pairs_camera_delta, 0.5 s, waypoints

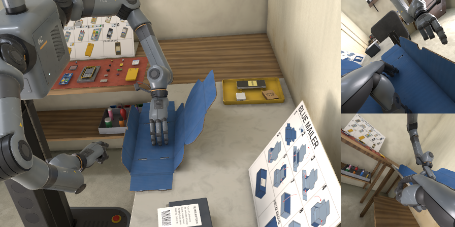R -261 176 1428, 26 49 83, 46 -82 34, 0, tips 35 77 94, 30 110 121, 6 40 65, -13 37 59. L -49 75 1471, 8 84 53, 2 -53 84, 96, tips 17 9 122, 29 -106 123, 6 -107 125, -18 -107 121. Base. Camera 1686, -10 -83 -55

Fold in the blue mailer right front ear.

R: position x=+13 y=+5 z=-1 rotation rx=-4.2 ry=+3.3 rz=+0.8 thumb thumb_x=+0 thumb_y=+0 thumb_z=+0 index index_x=+0 index_y=+0 index_z=+0 middle middle_x=+0 middle_y=+0 middle_z=+1 ring ring_x=+0 ring_y=+0 ring_z=+0 | L: position x=-2 y=+4 z=+6 rotation rx=+1.3 ry=-0.3 rz=+0.6 grip=-12 thumb thumb_x=+1 thumb_y=-1 thumb_z=+1 index index_x=+0 index_y=+0 index_z=+0 middle middle_x=+0 middle_y=+6 middle_z=+2 ring ring_x=+0 ring_y=+0 ring_z=+0 | base forward=+0 left=+0 turn_left=+0.0
